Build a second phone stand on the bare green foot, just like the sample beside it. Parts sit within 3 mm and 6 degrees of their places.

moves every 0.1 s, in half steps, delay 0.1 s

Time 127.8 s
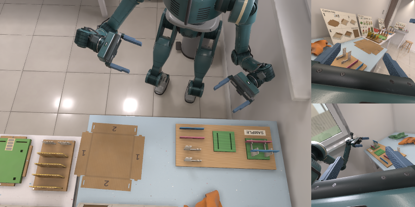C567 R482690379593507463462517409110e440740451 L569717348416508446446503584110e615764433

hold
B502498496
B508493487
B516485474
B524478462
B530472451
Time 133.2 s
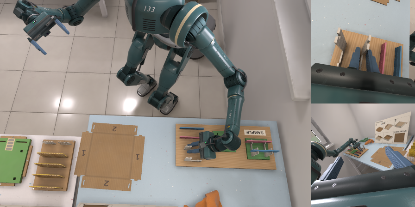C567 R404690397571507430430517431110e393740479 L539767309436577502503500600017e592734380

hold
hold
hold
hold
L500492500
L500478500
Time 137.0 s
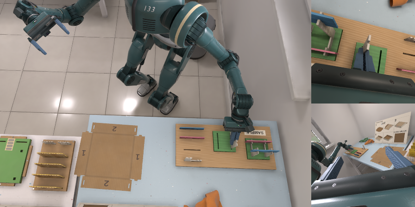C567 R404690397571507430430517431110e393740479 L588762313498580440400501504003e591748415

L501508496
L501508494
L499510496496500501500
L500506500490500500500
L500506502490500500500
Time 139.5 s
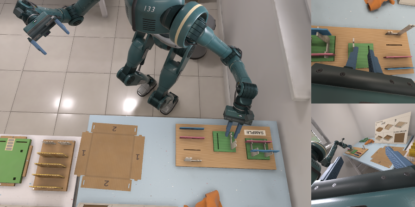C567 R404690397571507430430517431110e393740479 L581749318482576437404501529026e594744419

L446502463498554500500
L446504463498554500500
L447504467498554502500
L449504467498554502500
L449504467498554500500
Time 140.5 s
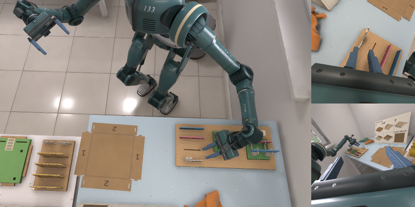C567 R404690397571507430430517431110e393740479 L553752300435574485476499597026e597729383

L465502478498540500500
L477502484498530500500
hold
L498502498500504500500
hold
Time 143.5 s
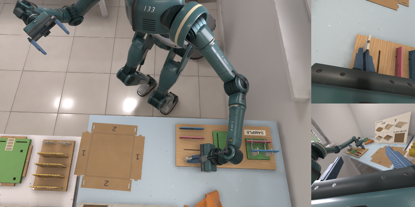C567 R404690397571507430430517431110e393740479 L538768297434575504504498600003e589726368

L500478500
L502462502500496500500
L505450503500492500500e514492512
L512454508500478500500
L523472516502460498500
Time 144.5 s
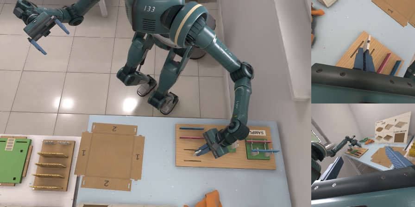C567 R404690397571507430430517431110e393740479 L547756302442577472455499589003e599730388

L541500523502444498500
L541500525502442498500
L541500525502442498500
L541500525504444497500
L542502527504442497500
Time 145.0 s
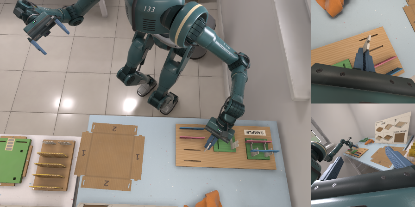C567 R404690397571507430430517431110e393740479 L558755309466577446416501554003e600737405

L544504530502442498500e482524536
L548510530501444496500e480526532
L543518522502456498500
L530526511502476500500
L519526505
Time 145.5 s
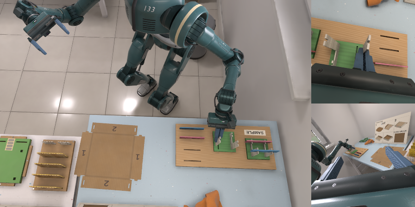C567 R404690397571507430430517431110e393740479 L570757316498578438400502507003e596743414

L511518502500498498500
L504508501
L500502500500500500500
hold
hold
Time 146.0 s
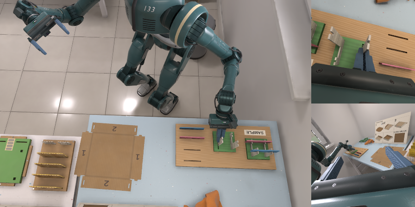C567 R404690397571507430430517431110e393740479 L573761316500579438400503503003e595744417

L500500498
L501502494498500502500
L502502491499502504500
L502502489499502504500
L502502489498502502500
L500506492
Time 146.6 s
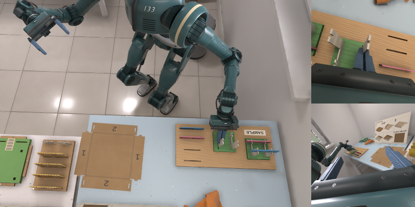C567 R404690397571507430430517431110e393740479 L573761315498578438400500504003e594744416

L499508494
L499510496
L500510498
L499506496
L499504494498500500500
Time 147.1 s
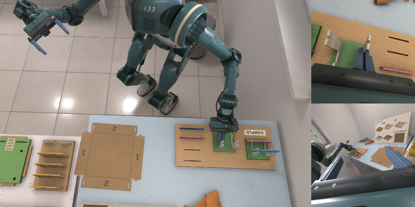C567 R404690397571507430430517431110e393740479 L573763313497578437400500504003e594745416

L500504498494500501500
L500508500490500502500
L502510500490500500500
L500508500494500499500
L500506500
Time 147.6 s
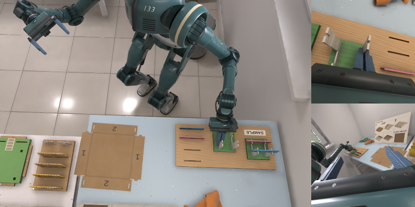C567 R404690397571507430430517431110e393740479 L573764313497574433400500504003e592746419

L500506500498500500500
hold
hold
L500504500500500500523
hold
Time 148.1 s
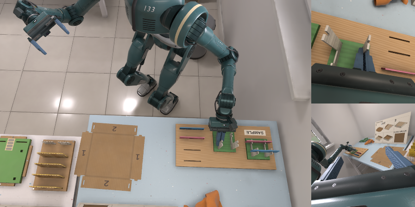C567 R404690397571507430430517431110e393740479 L573765313497573432400500504003e592747420

hold
hold
L500498500
L502480510
L501454526
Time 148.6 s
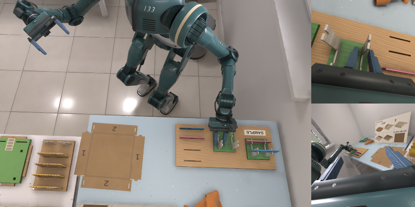C567 R404690397571507430430517431110e393740479 L573766313497573432400500504026e591747420

L499434539500504500500
L496426542502512500500
L486440531502528500500
L472468513502548498500
L465490500500558498500
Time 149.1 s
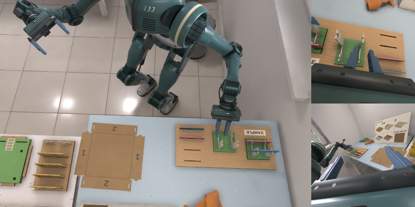C567 R404690397571507430430517431110e393740479 L572750322490574433401500515026e596741424

L465500497500560498500
L467502496502560498500
L467504496502560498500
L467504498502560498500
L465504500502560498500
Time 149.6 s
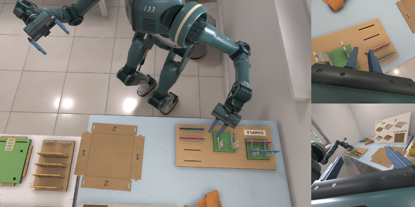C567 R404690397571507430430517431110e393740479 L563750321458575449424501565026e602734418

L467504500500562498500
L469504500500560500500
L469504500502560498500
L472504501502558498500
L476504501500552498500
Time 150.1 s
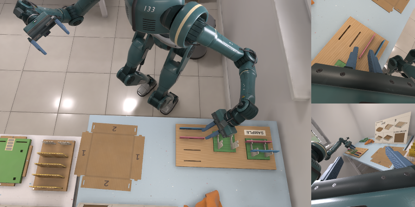C567 R404690397571507430430517431110e393740479 L554751322439577481471500596026e605728403

L480504502500544498500
L488502502500530498500
hold
L500500500500502500500
hold
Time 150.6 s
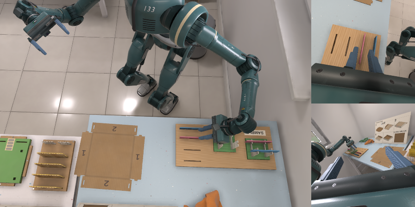C567 R404690397571507430430517431110e393740479 L550752322437578502504500600026e605723392

L500500498500500500490
L494514499
L484536501
L476552503502498500500
L474558503
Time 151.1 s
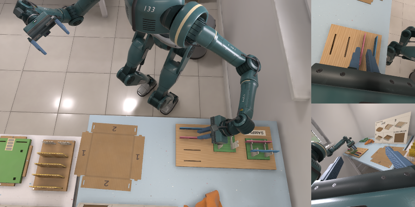C567 R404690397571507430430517431110e393740479 L548756322437578503504500600016e604724392

L476554503502498498500
L482544501
L488528500
L494516501
L498506500
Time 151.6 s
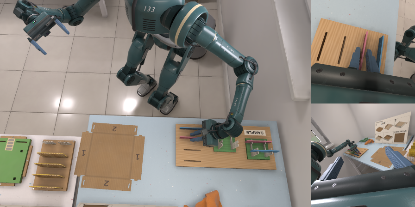C567 R404690397571507430430517431110e393740479 L543768323438579503503499600016e603727392

hold
hold
L500500500500500500484
hold
hold
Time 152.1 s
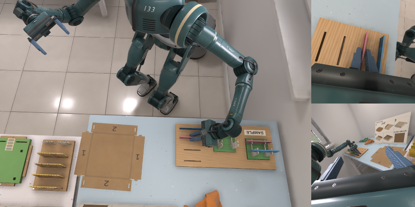C567 R404690397571507430430517431110e393740479 L543769323438578503503499600007e603727392

hold
L500496500
L500480500
L500464500
L500450500
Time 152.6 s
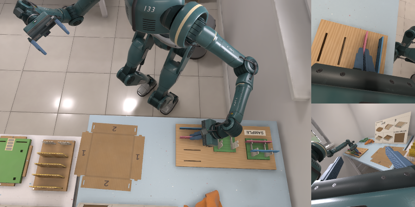C567 R404690397571507430430517431110e393740479 L543766323438579503503499600003e603727392

L509444502
L540452509
L574468516
L597488520
L606498523
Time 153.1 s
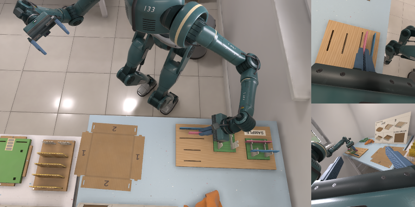C567 R404690397571507430430517431110e393740479 L554755325438579503503499600003e605725394

L610504522500502500500
L606506521
L578512514
L548516507
L525514501
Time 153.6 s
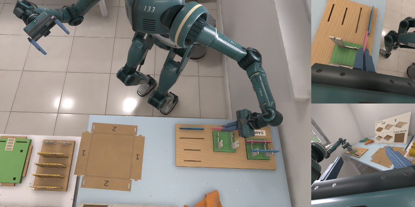C567 R404690397571507430430517431110e393740479 L579756330438578503503499600003e607724402

L512508500
hold
hold
hold
L499500496
L499502492499500496500
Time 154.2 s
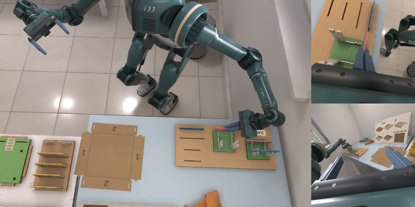C567 R404690397571507430430517431110e393740479 L581757330438579503504498600003e607724402

L496504491501498494500
L496504491501498494500
L496504491501500494500
L496504489501500494500
L496504491499500494500
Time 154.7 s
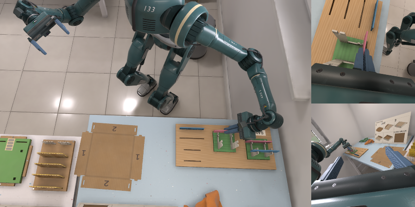C567 R404690397571507430430517431110e393740479 L580758327443582504503498600003e607723400

L499506492499500494500
L499508494
L499510496
L500512500
L500512500
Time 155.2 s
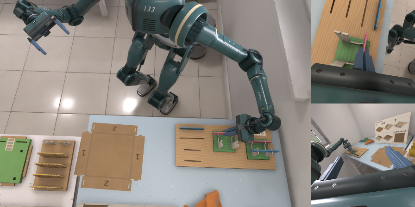C567 R404690397571507430430517431110e393740479 L580761325445584503503498600003e607722398

L500510500
L502508500
L504506501500498502500
L504506501501498506500
L502506500500500508500
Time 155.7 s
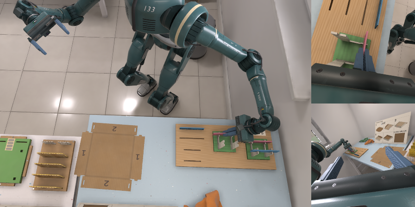C567 R404690397571507430430517431110e393740479 L580763326444583503502498600003e607723399

L502508500500500510500
L502510500501500508500
L500510500501500504500
L500508500500500502500
hold
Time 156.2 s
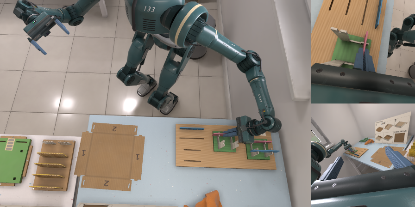C567 R404690397571507430430517431110e393740479 L581765325439579503502498600003e606725398

hold
L500500500
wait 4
L500502500500500500523
hold
hold
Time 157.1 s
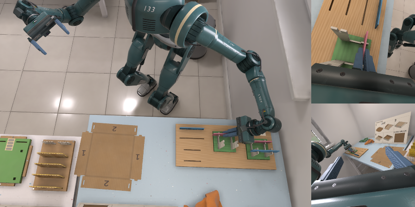C567 R404690397571507430430517431110e393740479 L581765326438579503502497600009e606725398

hold
hold
hold
L500492500
L500476500
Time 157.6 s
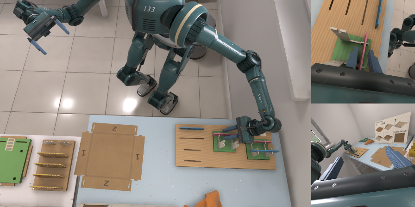C567 R404690397571507430430517431110e393740479 L581765325438579503502497600026e606725398

L493460503
L477452506
L456458512500502498500
L430476517
L413490523500500498500
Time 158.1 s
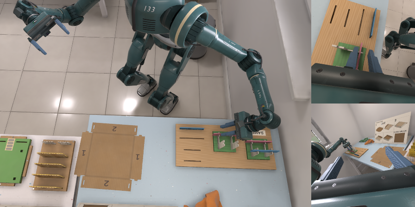C567 R404690397571507430430517431110e393740479 L574755327439579503503498600026e607724399

L409496523499500496500
L419496522
L434498519500500498500
L456498512
L478498504
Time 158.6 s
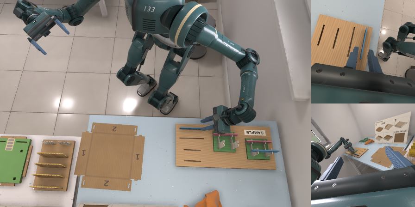C567 R404690397571507430430517431110e393740479 L552754333442581503503499600026e606726402

L494500501
hold
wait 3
L500500498
hold
hold
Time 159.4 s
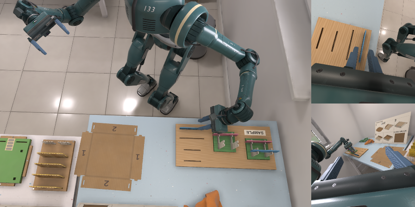C567 R404690397571507430430517431110e393740479 L551754333441581503503499600026e606726401

hold
L490520500500500500490
L480540500
L474552501
L472554501
L478546502
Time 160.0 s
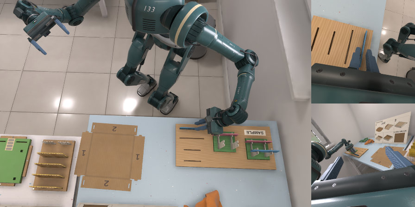C567 R404690397571507430430517431110e393740479 L547761333441581503503498600016e605728401

L484532501
L490520500
L494510501
hold
L500500500
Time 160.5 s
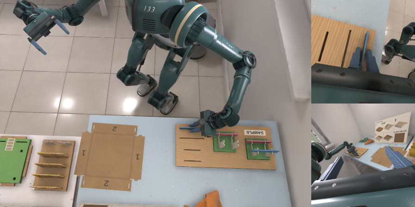C567 R404690397571507430430517431110e393740479 L543769334441581503503499600016e604730402

hold
hold
L500500500500500498484
hold
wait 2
L500490500
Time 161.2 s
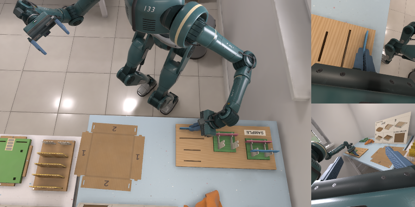C567 R404690397571507430430517431110e393740479 L543769334442581503503499600003e604730402

L500470500
L500450498
L502436498
L517434493
L543438482500500502500
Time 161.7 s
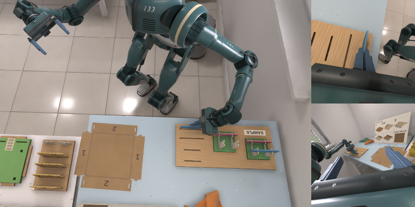C567 R404690397571507430430517431110e393740479 L543760334442581502503499600003e605728400

L570452470
L588470461
L600480457
L604482456500500500500
L592484460
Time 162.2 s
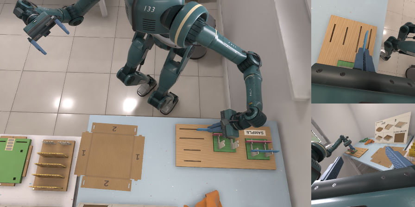C567 R404690397571507430430517431110e393740479 L562748325441581503503499600003e606723395

L573490468
L550494476
L530496486
L513498493
hold
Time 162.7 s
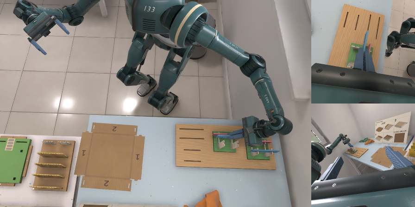C567 R404690397571507430430517431110e393740479 L580745317441581503502498600003e606717389

hold
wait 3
L500500502
hold
hold
hold
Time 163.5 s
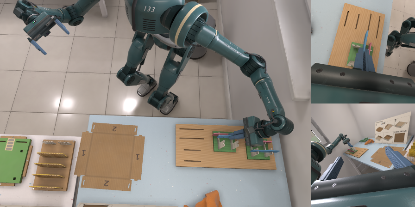C567 R404690397571507430430517431110e393740479 L581745317441581503502498600003e606717389

L502502498
L503504493
L502504491
L502504489
L502504489
L502504491
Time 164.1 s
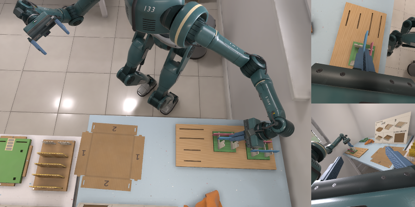C567 R404690397571507430430517431110e393740479 L581746315441581503502498600003e606716387

L502504491
L502504489
L502504489
L502504491
L501506494
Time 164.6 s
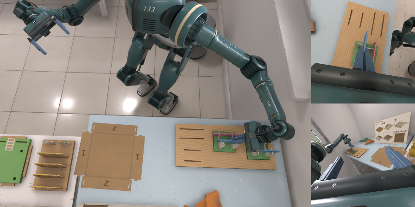C567 R404690397571507430430517431110e393740479 L582747313441581503502498600003e605715385

L501510496
L502512500
L500510500
L500510500
L500510500
